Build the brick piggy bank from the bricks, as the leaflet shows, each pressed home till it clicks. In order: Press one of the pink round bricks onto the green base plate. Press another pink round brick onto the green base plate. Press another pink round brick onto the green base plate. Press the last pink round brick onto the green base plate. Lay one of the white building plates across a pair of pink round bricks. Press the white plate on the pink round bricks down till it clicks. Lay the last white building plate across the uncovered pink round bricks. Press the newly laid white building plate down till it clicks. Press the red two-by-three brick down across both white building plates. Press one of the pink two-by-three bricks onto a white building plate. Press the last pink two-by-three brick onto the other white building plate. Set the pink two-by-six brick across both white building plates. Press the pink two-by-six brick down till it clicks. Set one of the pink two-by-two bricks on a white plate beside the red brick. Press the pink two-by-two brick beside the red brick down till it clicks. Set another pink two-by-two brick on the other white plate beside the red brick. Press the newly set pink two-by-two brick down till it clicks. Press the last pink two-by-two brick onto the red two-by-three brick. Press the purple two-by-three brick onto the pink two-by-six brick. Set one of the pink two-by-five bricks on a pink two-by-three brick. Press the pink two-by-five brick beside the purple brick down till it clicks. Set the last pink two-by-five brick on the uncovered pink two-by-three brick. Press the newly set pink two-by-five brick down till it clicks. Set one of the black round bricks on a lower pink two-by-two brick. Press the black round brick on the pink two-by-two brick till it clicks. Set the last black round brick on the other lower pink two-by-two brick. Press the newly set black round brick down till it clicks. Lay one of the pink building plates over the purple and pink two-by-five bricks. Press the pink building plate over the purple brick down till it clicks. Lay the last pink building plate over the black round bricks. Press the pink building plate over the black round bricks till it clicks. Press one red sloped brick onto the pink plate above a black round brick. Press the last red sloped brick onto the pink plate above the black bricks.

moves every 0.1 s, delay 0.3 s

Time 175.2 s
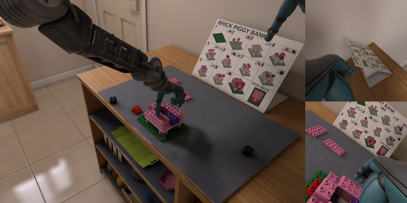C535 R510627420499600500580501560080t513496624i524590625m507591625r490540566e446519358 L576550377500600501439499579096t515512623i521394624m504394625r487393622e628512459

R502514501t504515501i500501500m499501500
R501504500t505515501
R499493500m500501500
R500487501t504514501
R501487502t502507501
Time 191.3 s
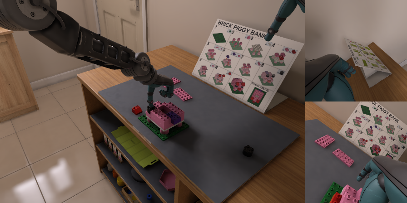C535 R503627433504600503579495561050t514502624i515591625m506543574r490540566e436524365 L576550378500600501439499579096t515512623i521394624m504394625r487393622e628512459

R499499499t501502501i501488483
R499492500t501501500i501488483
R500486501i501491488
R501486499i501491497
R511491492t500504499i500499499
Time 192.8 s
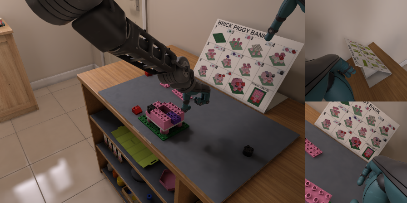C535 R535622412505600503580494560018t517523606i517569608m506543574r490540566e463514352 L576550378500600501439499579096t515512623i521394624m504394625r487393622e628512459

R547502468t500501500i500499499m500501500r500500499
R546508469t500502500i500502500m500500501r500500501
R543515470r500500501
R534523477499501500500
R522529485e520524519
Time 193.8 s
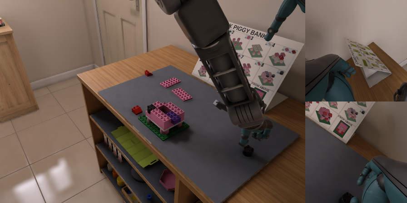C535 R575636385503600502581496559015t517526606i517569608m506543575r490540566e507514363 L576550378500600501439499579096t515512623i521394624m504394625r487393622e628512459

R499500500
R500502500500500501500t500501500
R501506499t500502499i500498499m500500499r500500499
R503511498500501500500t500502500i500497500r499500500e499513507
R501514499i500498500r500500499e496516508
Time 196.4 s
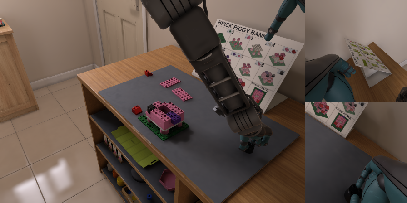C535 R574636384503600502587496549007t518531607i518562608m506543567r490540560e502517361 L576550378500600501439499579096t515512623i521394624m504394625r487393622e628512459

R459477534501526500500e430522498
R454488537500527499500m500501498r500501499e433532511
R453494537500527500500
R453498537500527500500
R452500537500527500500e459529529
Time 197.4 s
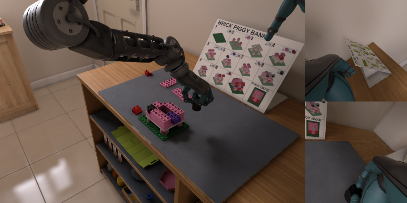C535 R529621418503600499589497455007t518531607i518562608m506544563r490542556e447536370 L576550378500600501439499579096t515512623i521394624m504394625r487393622e628512459

R464502528500521501500e487516529
R475508519500515501500e494513524
R486513512500510500500e499510517
R494510505500506500500
hold
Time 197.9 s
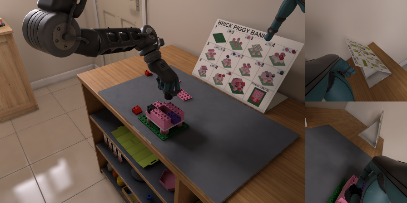C535 R508622434503600498564497423007t518531607i518562608m506544563r490542556e438545386 L576550378500600501439499579096t515512623i521394624m504394625r487393622e628512459

R500501500500500501500
R500500499
R500500500500499500500
R500501500501498500500
R501503500501496500500
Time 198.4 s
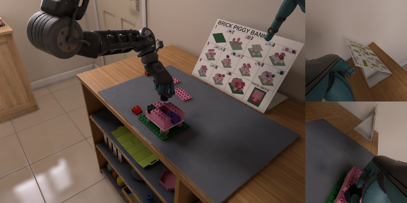C535 R506625436502600498560497420007t518531607i518562608m506544563r490542556e439547388 L576550378500600501439499579096t515512623i521394624m504394625r487393622e628512459

R501509500501497500500
R500516500
R500514500
R500507500
R500502500
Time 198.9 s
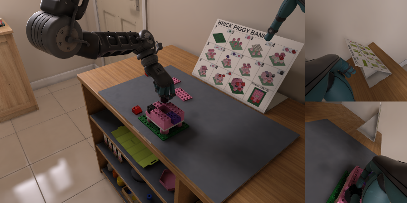C535 R506629436502600499563498422007t518531607i518562608m506544563r490542556e439547388 L576550378500600501439499579096t515512623i521394624m504394625r487393622e628512459

hold
hold
R500501500
R500502499
R500502499
R500503499
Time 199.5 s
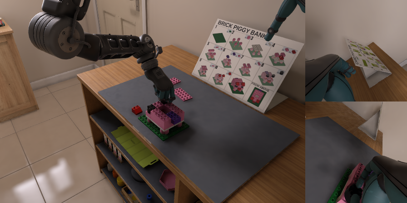C535 R506631436502600499563498422007t518531607i518562608m506544563r490542556e439547389 L576550378500600501439499579096t515512623i521394624m504394625r487393622e628512459

hold
R500502500
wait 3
R499501500t501503499i501496499
R499499500t501500500i500499500
R499496500t500498500i500502500
R499492500t499495501i499505500
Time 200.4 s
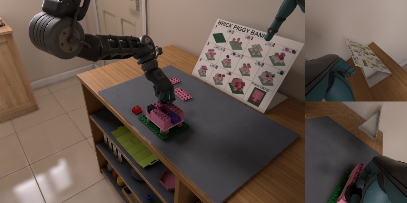C535 R507631435502600499563498422007t517531606i518562608m506544563r490542556e439547389 L576550378500600501439499579096t515512623i521394624m504394625r487393622e628512459

R500486499t499490501i499512499m500499503r500499502
R501482499t497485506i497520508m500500506r500499505e498495493
R503484496500500499500t499483513i498523517m500500506r500499505
R506489493499500499500t500484515m500500506r500499506
R511494487498501499500t500489510m500500505r500499505
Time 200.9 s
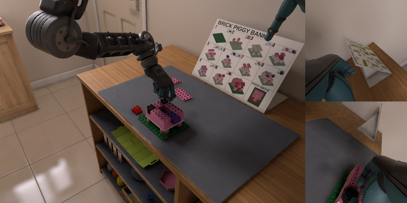C535 R506626435502600499563498422024t516520609i516575611m506544566r490541559e438546387 L576550378500600501439499579096t515512623i521394624m504394625r487393622e628512459

R516498482497502499500t501495504m500500504
R514502483497502499500
R510505489498502500500t501499500
R505504495499501500500t498499500
R502501498t498499500
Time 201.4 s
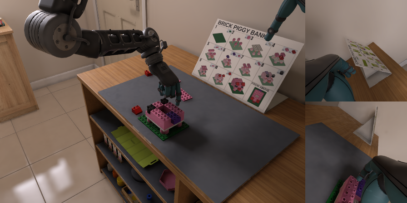C535 R512623428504600495561494421048t517504624i515591625m506544574r490540565e440545385 L576550378500600501439499579096t515512623i521394624m504394625r487393622e628512459

hold
hold
hold
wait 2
R500501500
R500505500e504501499
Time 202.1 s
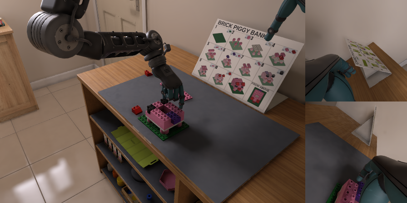C535 R514624427504600494561493421050t515503624i515591625m506544574r490540565e440546385 L576550378500600501439499579096t515512623i521394624m504394625r487393622e628512459

R500509500
R500509500
R499508500
R499508500
R499508500
R499507500
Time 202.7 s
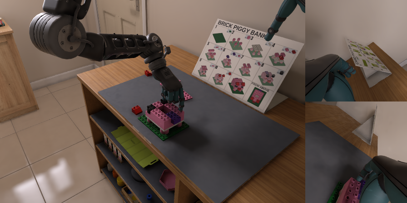C535 R514627427504600495561494421050t515503624i515591625m506544574r490540565e442546385 L576550378500600501439499579096t515512623i521394624m504394625r487393622e628512459

Rt502500501
Rt502501501
hold
hold
R498499500t503505497i500491491
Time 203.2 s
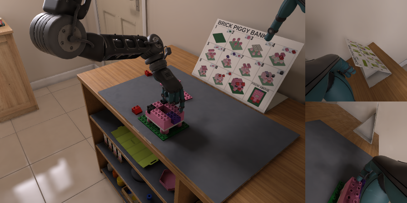C535 R514627427503600496561495421050t514502624i515591625m506544574r490540565e442546385 L576550378500600501439499579096t515512623i521394624m504394625r487393622e628512459

R499491500t503511489i501487483
R500486500t501512483i501490484
R500487501t500509486i500499493
R500492513t499503493i500499498e504504504
R501496527t499500501e510512513
R502498541500500500500t500503499i501494498m500500498r500501499e512518523
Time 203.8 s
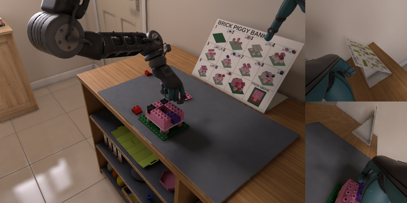C535 R514623427504600495561494421031t517515611i516578609m506544574r490540565e441546385 L576550378500600501439499579096t515512623i521394624m504394625r487393622e628512459

R502499550501499501500t500502499i500500501m499500500r500500501e514521531
R502500555t501504497i500499500m500500499r500500499e515521537
R502500556t500499499i500502500m500500501r500500501e515519541
R501500558501500501500m500500501e516517543
R501500558e515514544
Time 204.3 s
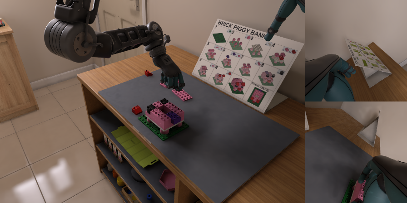C535 R514622449503600495561494421025t516519607i516576608m506544573r490540566e447555398 L576550378500600501439499579096t515512623i521394624m504394625r487393622e628512459

R502501557501499501500e515511546
R502503557e512507548
R502511555502499500500e503501553
R502521550e496496555
R500529537501500501500e500495544
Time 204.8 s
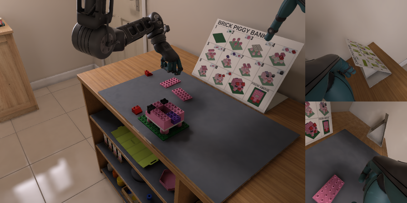C535 R515623481502600496562496422027t516518606i516577608m506544574r490540566e455562424 L576550378500600501439499579096t515512623i521394624m504394625r487393622e628512459

R500533523501500501500
R501531510
R500524503501499500500
R500513501
hold
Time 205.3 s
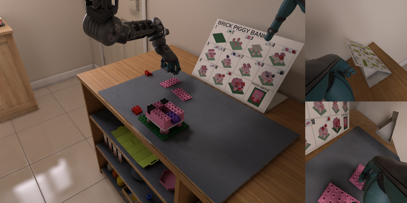C535 R515636498501600498562498422027t516518606i516577608m506544574r490540566e456560443 L576550378500600501439499579096t515512623i521394624m504394625r487393622e628512459

hold
hold
R500507500t500502500i500497500
R502514501500501500500
R502516501i500498500
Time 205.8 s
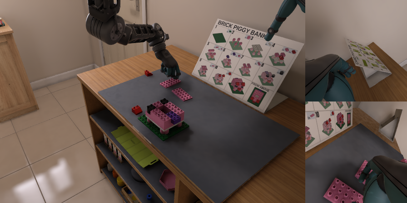C535 R515641499501600499563498422027t516518606i516577608m506544574r490540566e457560445 L576550378500600501439499579096t515512623i521394624m504394625r487393622e628512459

R500515501t500501500i500498500
R499510500i500501500
R500506500i500501500
Ri500501500
hold
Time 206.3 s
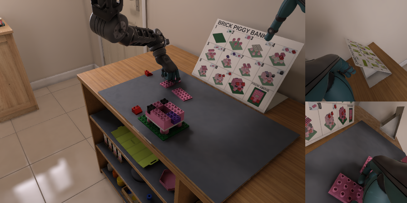C535 R516648499501600499562498422024t516520606i516573608m506544574r490540566e460559448 L576550378500600501439499579096t515512623i521394624m504394625r487393622e628512459

hold
Rt501504500i500495500
hold
Ri501495500
Rt500499500i500499500
Rt500501499i500498499m500500499r500500499
Rt500503499i500496499m500500497r500500497
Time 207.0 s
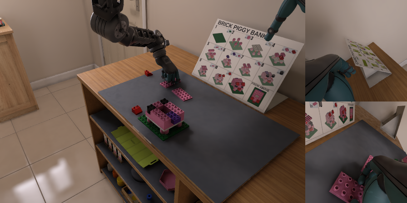C535 R516649499501600499562498422020t516522606i517571608m506544574r490540566e461559448 L576550378500600501439499579096t515512623i521394624m504394625r487393622e628512459

R500499500
R500497500m500500497r500500497
R500492500m500500497r500500497
R500482499m500500497e495502491
R499472495m500500497r500501498
R499464484
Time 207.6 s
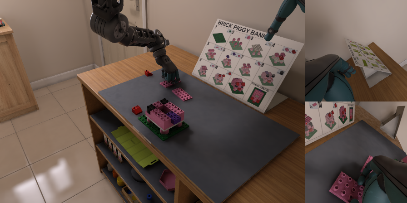C535 R516647499501600499562498422019t516523606i517570608m506544570r490540562e460559448 L576550378500600501439499579096t515512623i521394624m504394625r487393622e628512459

R498462472r500501499
R497469459t501503499i501496498m500500499r500501499
R496479449t501504499i501495498m500501498r500501498e482499454
R496489444r500501498e484496451
R497496442t500505498i501494498m500501498r500501498e484493453
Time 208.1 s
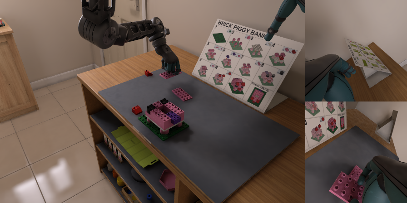C535 R515629488501600499562499422019t517523607i517570608m506544567r490542560e451561433 L576550378500600501439499579096t515512623i521394624m504394625r487393622e628512459

R496499443i501495498m500500498r500500498e483490456
R496500443t500503499i501497499e483487457
R496501442500501500500t500502499i500497499m500500501r500499501e484484459
R497501442499501499500m500500502e485481461
R496500443r500499502e485478463
